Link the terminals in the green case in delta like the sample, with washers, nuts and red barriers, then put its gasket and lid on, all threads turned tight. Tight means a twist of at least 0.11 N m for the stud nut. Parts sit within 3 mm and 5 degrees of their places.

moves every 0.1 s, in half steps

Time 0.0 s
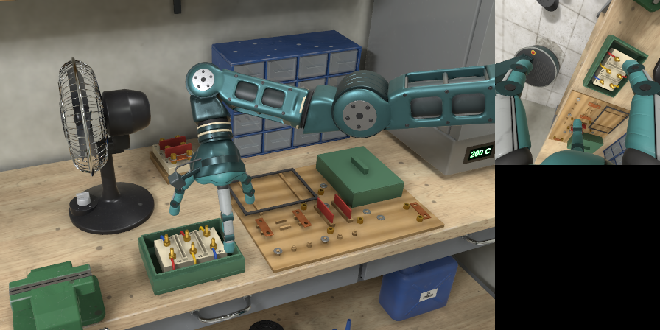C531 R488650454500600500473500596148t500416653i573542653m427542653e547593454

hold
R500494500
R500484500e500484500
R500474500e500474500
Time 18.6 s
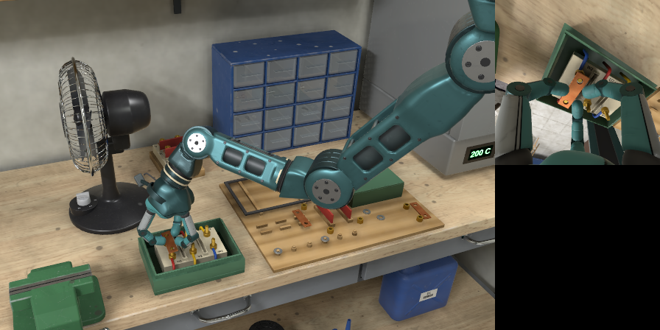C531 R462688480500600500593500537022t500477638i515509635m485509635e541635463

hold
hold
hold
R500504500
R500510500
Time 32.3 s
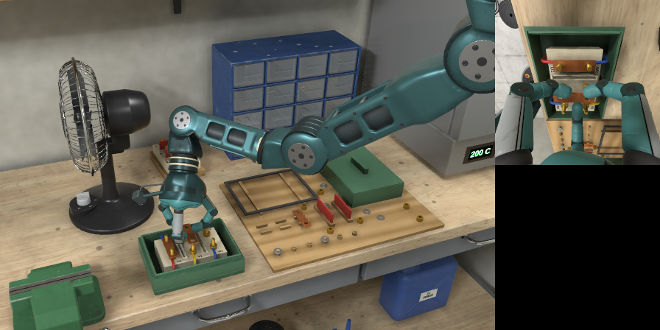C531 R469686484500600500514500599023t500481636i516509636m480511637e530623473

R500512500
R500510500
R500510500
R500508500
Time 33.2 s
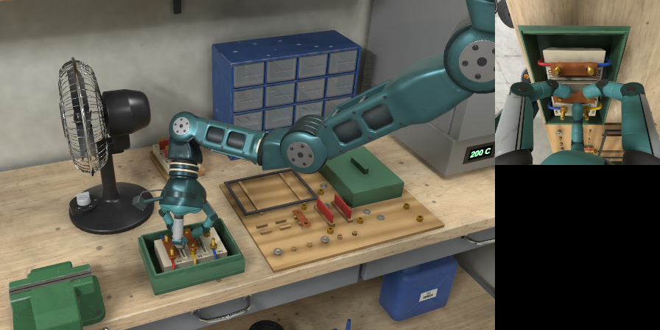C531 R469690484500600500514500599023t500481636i516509636m480512637e530622473

R500514500
R500512500
hold
R500502500
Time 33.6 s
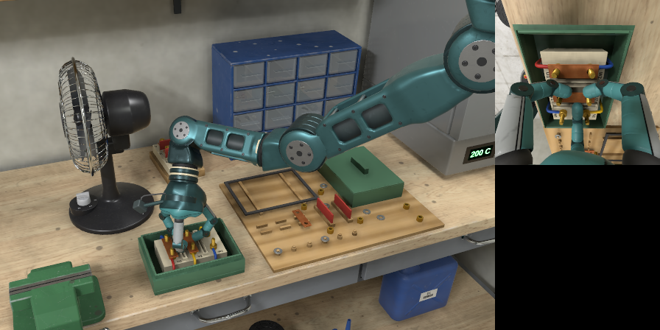C531 R469692484500600500514500599023t500481636i516509636m480512637e529622473

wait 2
Rt500500499i499499499m504498498
Rt500496500i502501500m501500498
Rt500492501i507504500m497502499
Rt500492501i508505501m496502500
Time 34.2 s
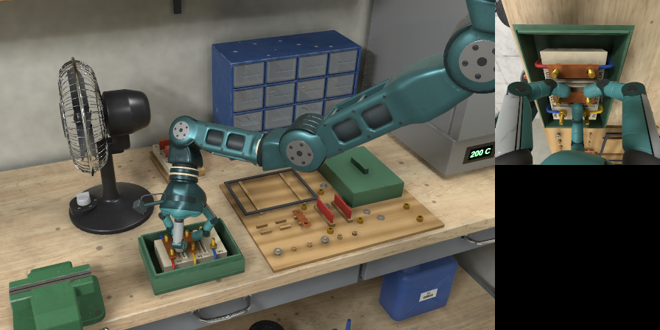C531 R469692484500600500514500599028t500477636i518510635m480512636e529622473

Rm496502501
hold
hold
hold
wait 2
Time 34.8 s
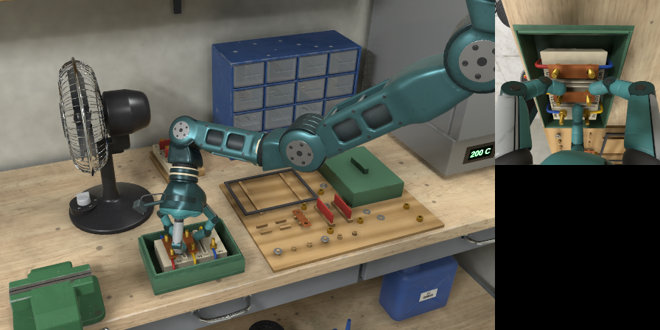C531 R469692484500600500514500599039t500472636i524514636m476514637e529622473

R500486500
R502470502500504500500
R517450509500518500500
R539438521500536500500
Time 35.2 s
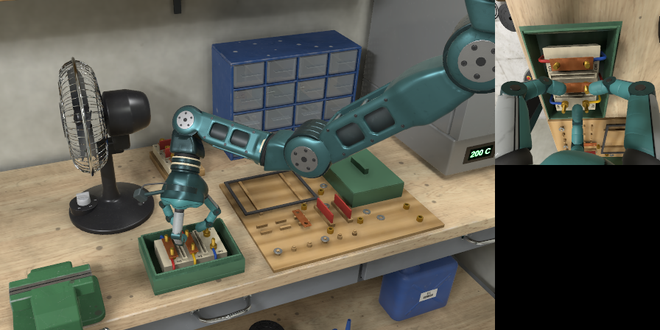C531 R471684485500600500522500598039t500472636i524514636m476514637e532625473

R573452537500552500500
R599474550500560500500
R612492556500562500500
R614498559500560498500
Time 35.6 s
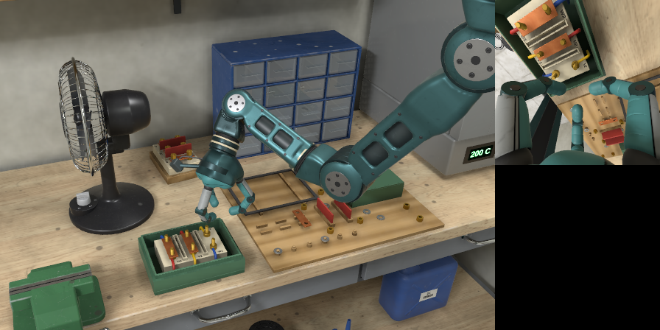C531 R490679495499600500559500581039t500472636i524514636m476514637e550638471

R612500558498554498500
R610502556498548498500
R610502556500542498500
R612502558500536498500
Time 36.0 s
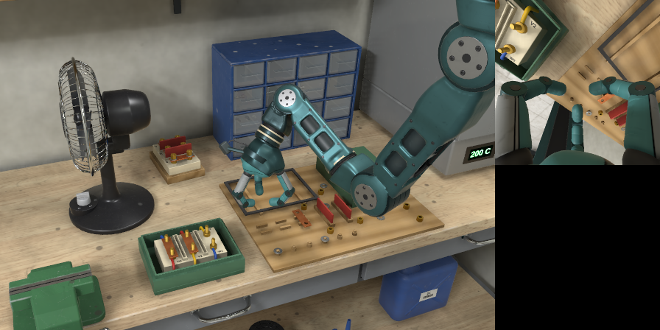C531 R513679507500600499582501557039t500472636i524514636m476514637e565644470

R612502558500530498500
R608508556500524498500
R591528549502520498500
R572548539502516498500
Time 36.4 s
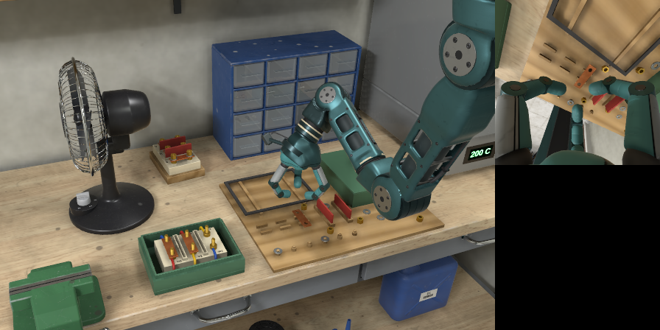C531 R534683518500600500591501542039t500472636i524514636m476514637e575647469

R545560522500512498500
R521556510500508498500
R506542503
R500528500
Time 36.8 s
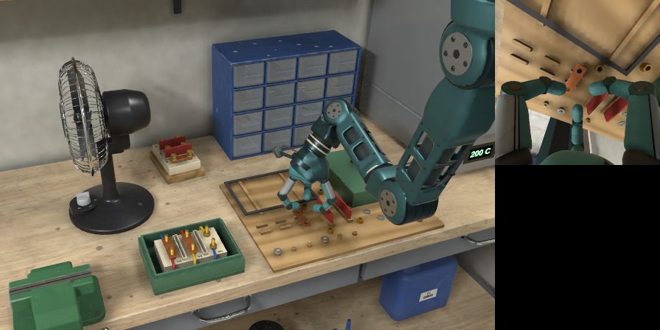C531 R538693520501600500593500537039t500472636i524514636m476514637e579648467

hold
R498504500
hold
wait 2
R498506500
